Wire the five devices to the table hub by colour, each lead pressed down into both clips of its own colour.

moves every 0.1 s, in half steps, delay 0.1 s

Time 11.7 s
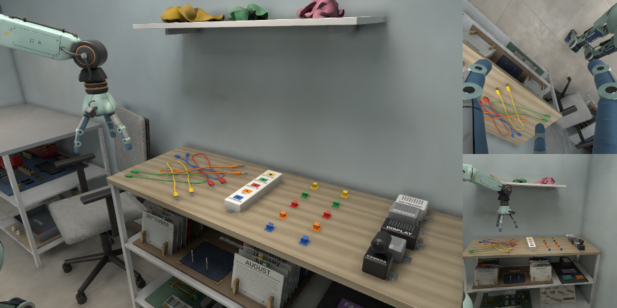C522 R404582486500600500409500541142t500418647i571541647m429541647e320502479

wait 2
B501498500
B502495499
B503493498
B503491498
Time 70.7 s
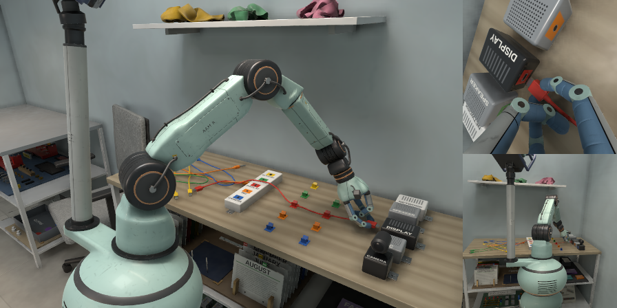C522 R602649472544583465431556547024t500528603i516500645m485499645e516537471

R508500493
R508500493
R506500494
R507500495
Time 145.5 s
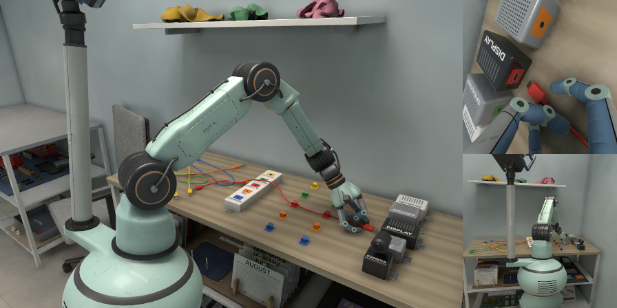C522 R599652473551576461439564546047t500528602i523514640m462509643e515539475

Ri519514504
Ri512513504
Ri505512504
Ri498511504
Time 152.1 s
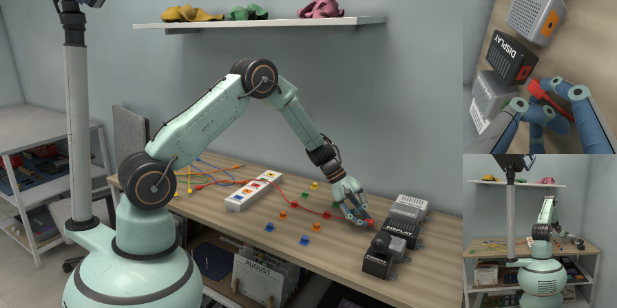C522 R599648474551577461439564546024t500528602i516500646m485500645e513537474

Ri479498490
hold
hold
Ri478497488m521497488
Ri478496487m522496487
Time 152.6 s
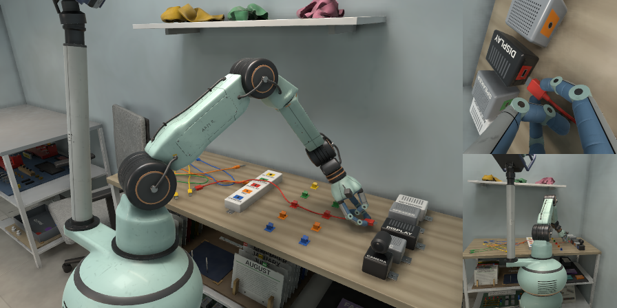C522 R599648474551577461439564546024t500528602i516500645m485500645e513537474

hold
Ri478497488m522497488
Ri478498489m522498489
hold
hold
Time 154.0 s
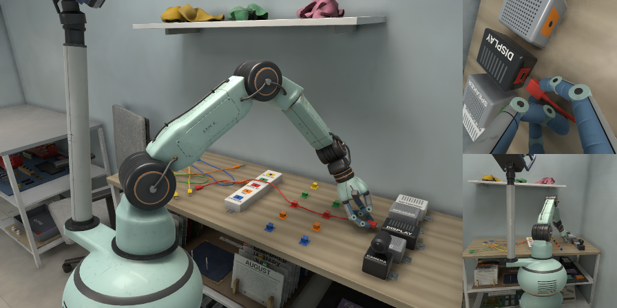C522 R601649473542584465433555551024t500528602i516498644m485499644e516538472

R510498492
R510498492
R508500493
hold
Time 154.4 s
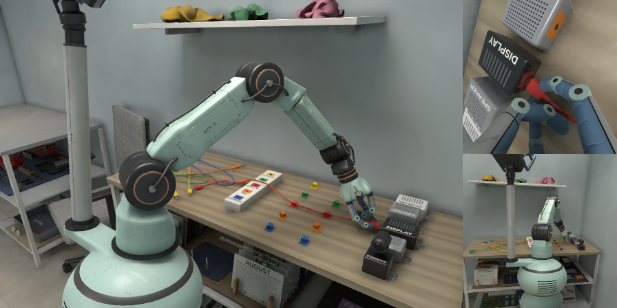C522 R603649471542584466433554551024t500528602i516499644m485499644e517539471

hold
R504500494501496497500
R504500494502492495500
R504500494504494492500
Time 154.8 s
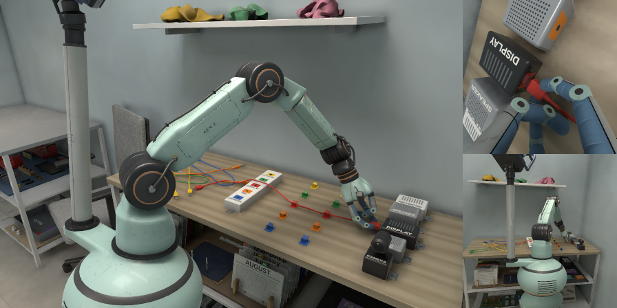C522 R604649471543584466433555550024t500528602i516500645m485500645e517539470

R506500494504500494500
R509500495499508498500
R511500496492514503500
R512500498487510507500
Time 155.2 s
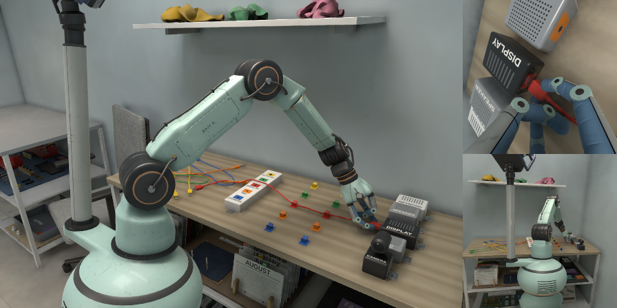C522 R604649471546583468435556551024t500528602i516501645m485502645e517538470

R511500496487504507500
R509500490496496499500
R509500488504492492500
hold
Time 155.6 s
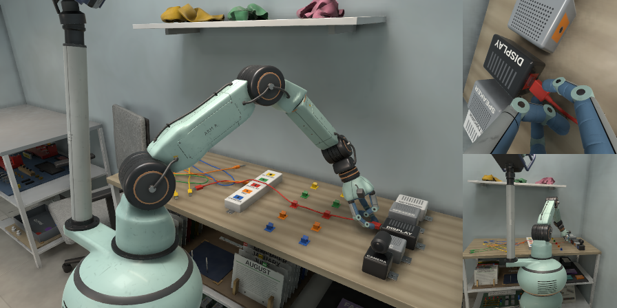C522 R605648471542582461435557550024t500528602i516503645m485503645e518541472

hold
hold
R507502489503494497500
R504502488508490493500
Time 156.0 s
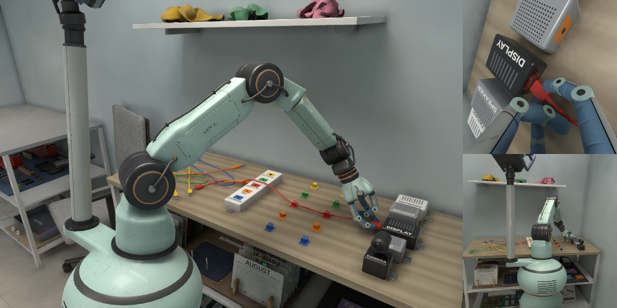C522 R605648471545582463435558549024t500528602i516504645m485503645e517539471

R505500490508494493500
R506502492507502495500
R508502493503510497500
R509502495499514498500
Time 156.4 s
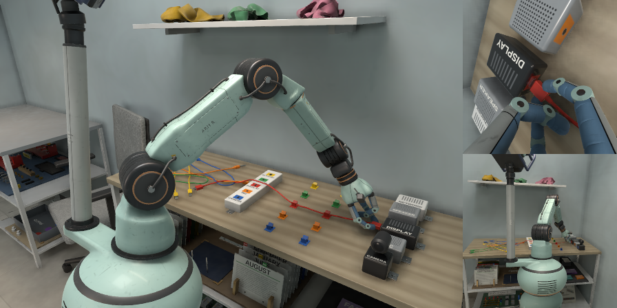C522 R605648470549582470436558550024t500528602i515504645m484504645e516536469

R509502495498512501500
R509502495495506504500
R508502493491498505500
R507502491489492506500
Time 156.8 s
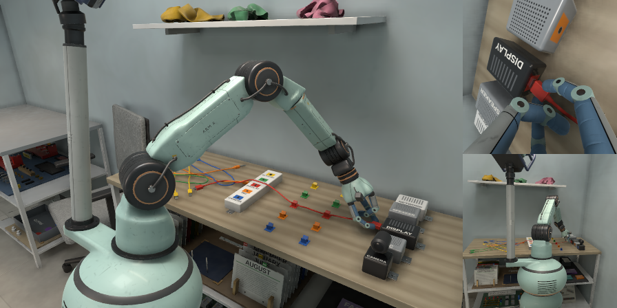C522 R605648470546582465439558554024t500528602i516504645m485504645e517538470

R507502491489488506500
R507502491489488506500
R508502493491494505500
R509502495493502505500
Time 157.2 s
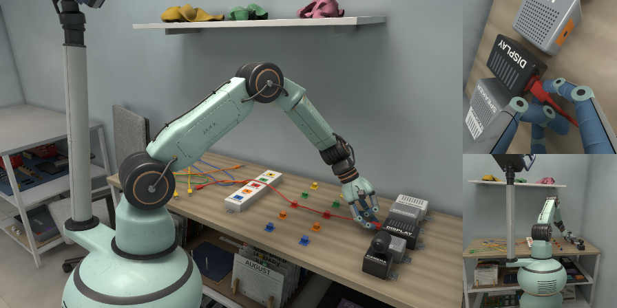C522 R605648470545581463432558545024t500528602i515504645m485504645e517539471

R511502494494510502500
R511502494497514499500
R510502492501512497500
R507502491503506497500
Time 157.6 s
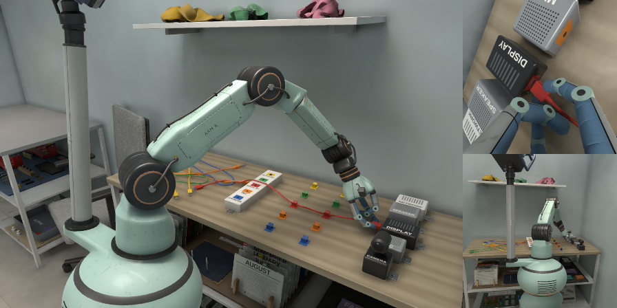C522 R605648470541581458434558547024t500528602i516505645m485504645e518542472

R507502489506498494500
R506502487507492491500
R507502489504494494500
hold
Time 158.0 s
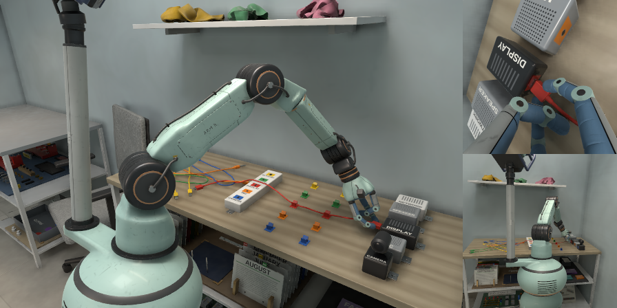C522 R605648470545581462436559549024t500528602i516504645m485504645e517540471

hold
hold
hold
R509504488503494497500
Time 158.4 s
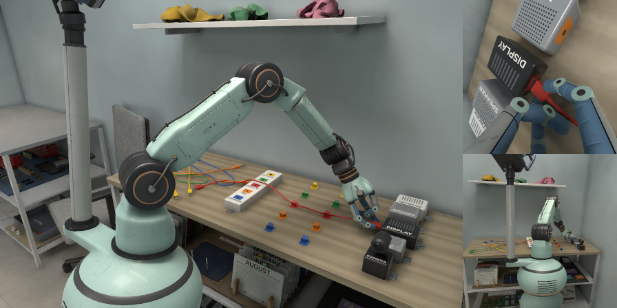C522 R605648470545581463436559549024t500528602i516504645m485504645e517539471

R506504487506492494500
R506504487506496494500
R509506488503502497500
R510506492501508497500
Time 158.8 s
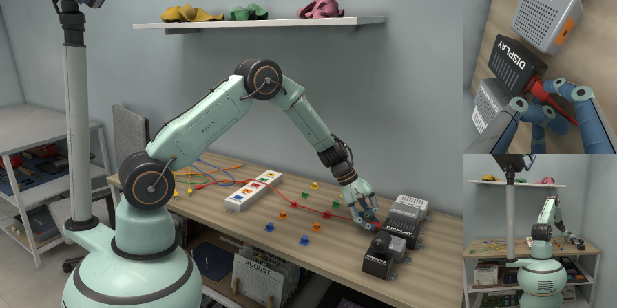C522 R605648470549581468436559549025t500528602i515504645m485505645e516537470

R512506492499512498500
R512504492498510501500
R512502492494506502500
R511500490493498505500
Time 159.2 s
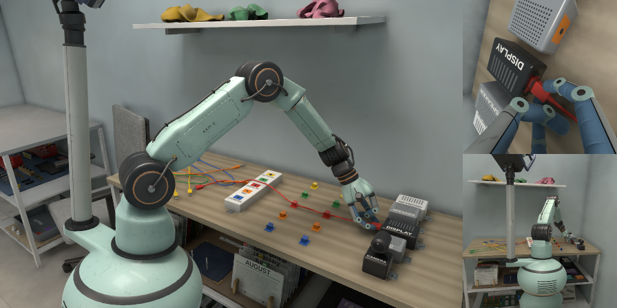C522 R605648470547581464439559553025t500528602i516505645m485506645e517538470

R511500490493492505500
R511502488492490503500
R511504490491490503500
R511504490491496505500
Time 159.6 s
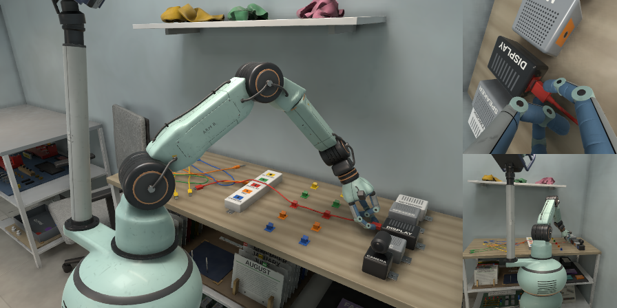C522 R605648469546581463434559546025t500528602i516505645m485506645e517539471

R511506490492502503500
R512506492496508501500
R514504491498512501500
R513502489501510497500
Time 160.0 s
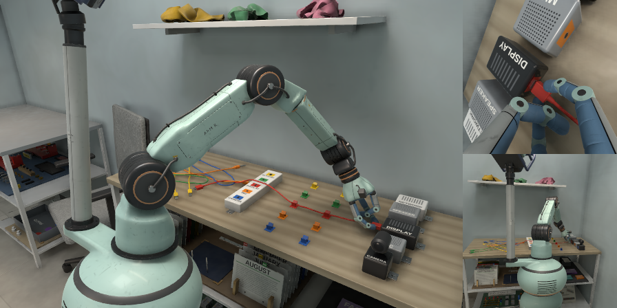C522 R605648470543581459434559546025t500528602i516505646m485506645e518541472

R512502487502506495500
R512502487504498494500
R512502485504492494500
R510502486502494495500
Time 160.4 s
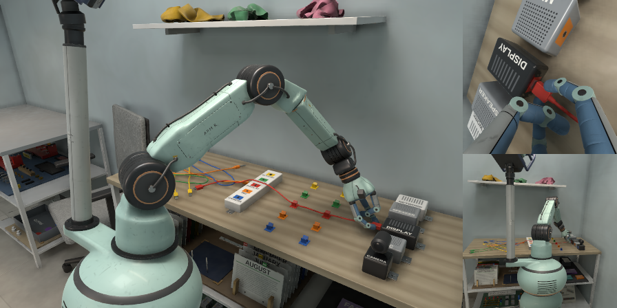C522 R606648470545581461436559549025t500528602i516506646m486507645e518541471

R511504488
hold
hold
hold
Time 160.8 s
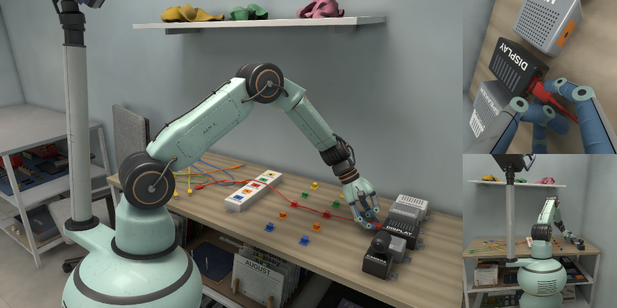C522 R606648469546580462436560548025t500528602i516506646m486507645e517539471

R513504489503500497500
R514504491506500494500
R516502490497500499500
R518502490489500506500
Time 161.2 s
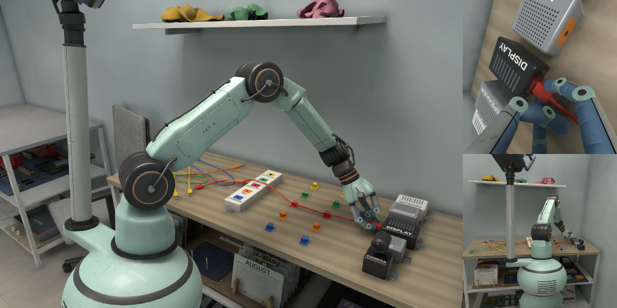C522 R606648469548580464437560550025t500528602i516506646m486507645e517539470

R515504488496500501500
R507504489506500494500
R509502488501500496500
R512504492491502503500
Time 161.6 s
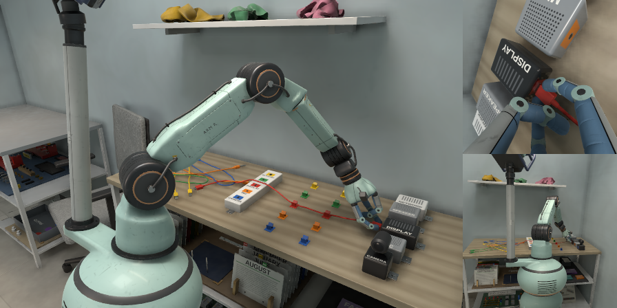C522 R607648468548580464437560549024t500528602i516503645m485504645e518539470

R512504492492502503500
R511504490501500497500
hold
hold
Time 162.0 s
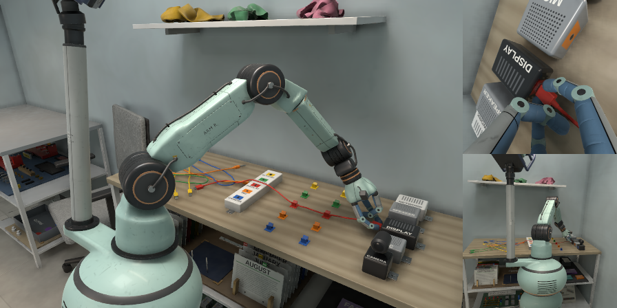C522 R607647468547579462437561548024t500528602i516504645m486504645e518540471

hold
R507506491500500500500
R506508494
R504510494501500502500
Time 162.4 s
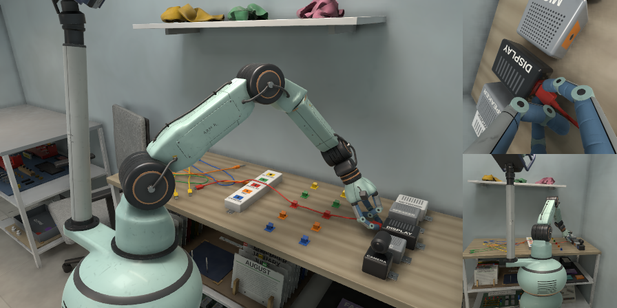C522 R607648468547580462436560548024t500528602i516503645m486504644e518540470

R502510495
hold
hold
hold
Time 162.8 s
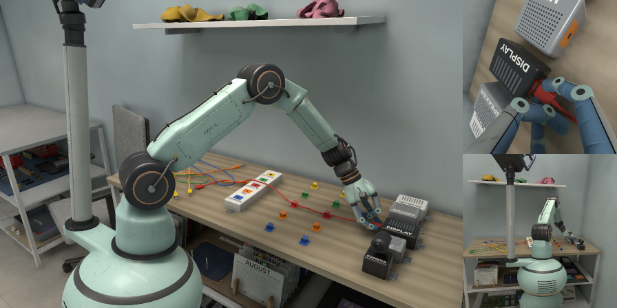C522 R607648469546580462436560548024t500528602i516502645m485503644e518540470

R505506496500500500500
R501506497501500502500
R501506497
R499506498501500502500
hold
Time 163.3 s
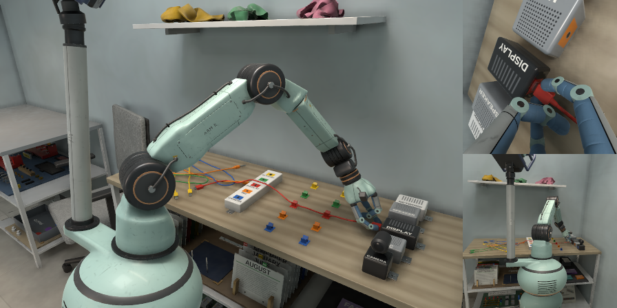C522 R606649469546581463435559549024t500528602i516501645m485502644e518540471

hold
hold
hold
R500504500
hold
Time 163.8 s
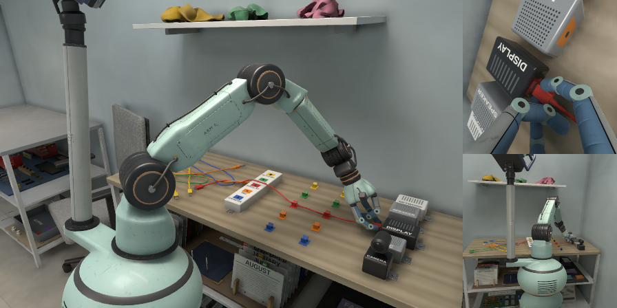C522 R606649469545581463435558549024t500528602i516500645m485501644e518540470

R498504501
R497502503
hold
hold
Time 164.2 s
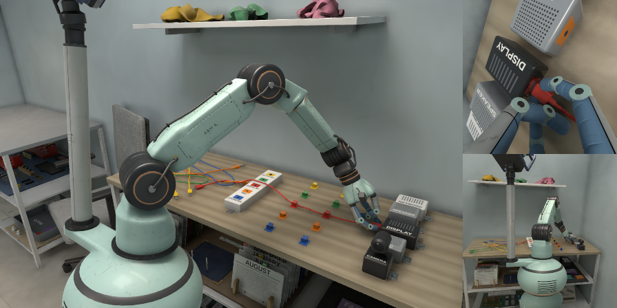C522 R606649469545581463435559549024t500528602i516499644m485499644e518540471

hold
hold
R492494507503500501500
R485486512504502505500
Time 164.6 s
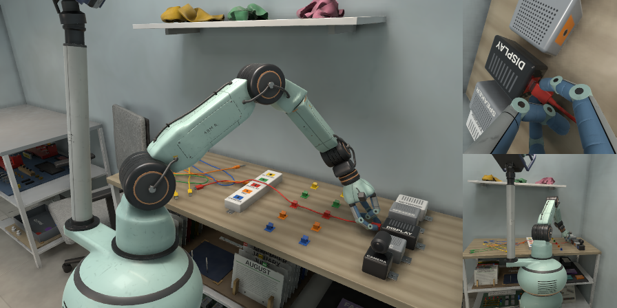C522 R605649470545581463435558549024t500528602i516499644m485499644e518540471

R490468508505502509500
R500456500505500509500
R513460489505500509500
R524472483505502507500
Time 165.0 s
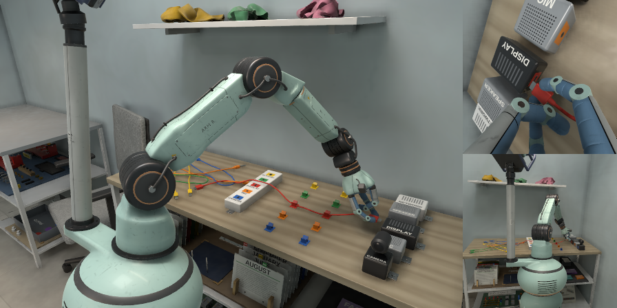C522 R604642471540585466432553551024t500528602i516499644m485499644e515536470

R532486476
R535496473
R533500473
R528502477
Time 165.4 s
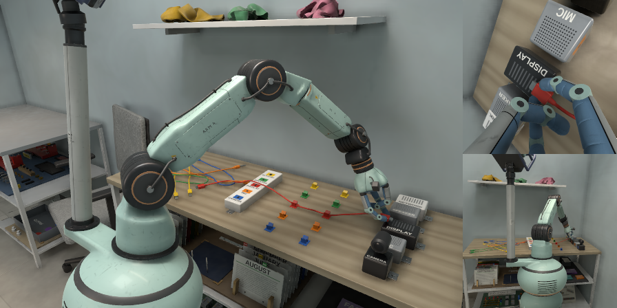C522 R611640466538586467431550553024t500528602i516499644m485499644e518537466

R517502488
R507500495
hold
hold
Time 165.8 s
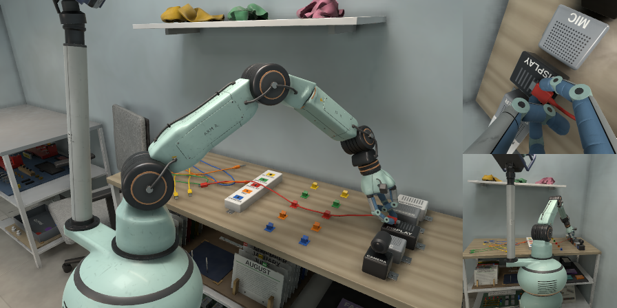C522 R614640463538586467432550553024t500528602i516499644m485499644e520539465

R504502499495500498500
R505502496492502496500
R504502499495502498500
hold
